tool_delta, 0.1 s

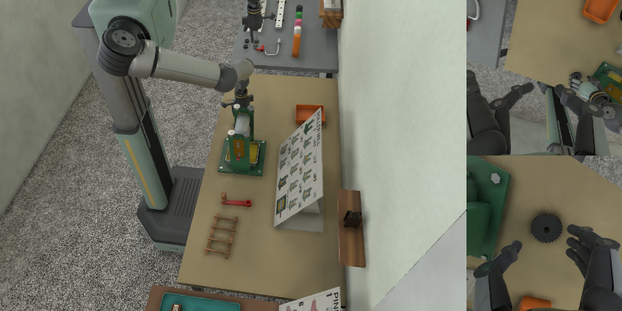R -13 1225 1194, 1 100 -1, -35 1 94, 75, tips 0 -47 145, 23 45 146, 0 45 147, -23 45 146. L 51 953 1413, -1 100 -1, 17 -1 -99, 34, tips 0 27 145, 23 -103 129, 0 -25 147, -23 -101 131. Base. Camera 1277, -4 78 62, 100 5 0

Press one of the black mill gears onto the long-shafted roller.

R500500500500500500501t500500500i500500500m500500500r500500500 L500500500t500501500i500500500m500500500r500498498 B500500500
